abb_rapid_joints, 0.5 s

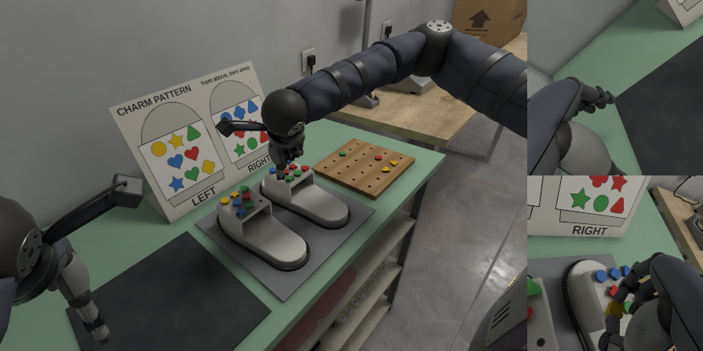R joints 108 15 -101 96 74 -103 120, 553 -59 114, 2 -2 -100, 72 -69 3, 6, tips 18 32 106, 18 61 108, 7 44 66, -10 41 59, -22 40 53. L joints 95 80 -72 119 78 -82 40, 482 356 175, 0 0 -100, -100 -2 0, 96, tips 15 12 123, 21 -103 125, 4 -106 126, -13 -107 121, -28 -104 102. Torso joints 597. Camera 158 303 491, 64 -50 -58, -67 -74 -10
T_ROB_R: MoveAbsJ [107.9,14.8,-101.4,95.5,73.9,-102.5,120.2], vmax, fine, tool0;
T_ROB_R: g_MoveTo 6.0;
T_ROB_R: Set_thumb [18.0,31.5,106.1];
T_ROB_R: Set_index [18.2,61.4,107.9];
T_ROB_R: Set_middle [6.7,43.6,66.3];
T_ROB_R: Set_ring [-9.8,41.4,58.8];
T_ROB_R: Set_little [-21.6,40.1,53.3];
T_ROB_L: MoveAbsJ [95.0,79.7,-71.5,118.7,78.5,-81.6,39.7], vmax, fine, tool0;
T_ROB_L: g_MoveTo 96.0;
T_ROB_L: Set_thumb [14.7,12.4,122.9];
T_ROB_L: Set_index [20.6,-103.3,125.0];
T_ROB_L: Set_middle [3.6,-106.4,125.9];
T_ROB_L: Set_ring [-12.7,-107.0,121.3];
T_ROB_L: Set_little [-27.9,-104.2,102.3];
Set_torso [596.9];

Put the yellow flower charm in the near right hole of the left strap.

T_ROB_R: MoveAbsJ [108.2,3.3,-103.8,87.0,77.3,-100.6,123.6], vmax, fine, tool0;
T_ROB_R: g_MoveTo 2.5;
T_ROB_R: Set_thumb [17.7,33.2,104.6];
T_ROB_R: Set_index [18.9,57.3,106.0];
T_ROB_R: Set_middle [6.6,43.6,66.8];
T_ROB_R: Set_ring [-9.9,41.6,58.7];
T_ROB_R: Set_little [-21.3,40.2,53.2];
T_ROB_L: MoveAbsJ [94.9,79.8,-71.6,118.8,78.4,-81.4,39.8], vmax, fine, tool0;
T_ROB_L: Set_thumb [14.5,11.7,122.6];
T_ROB_L: Set_index [20.7,-104.6,124.7];
T_ROB_L: Set_middle [3.7,-106.6,125.8];
T_ROB_L: Set_ring [-12.6,-107.2,121.2];
T_ROB_L: Set_little [-27.8,-104.3,102.2];
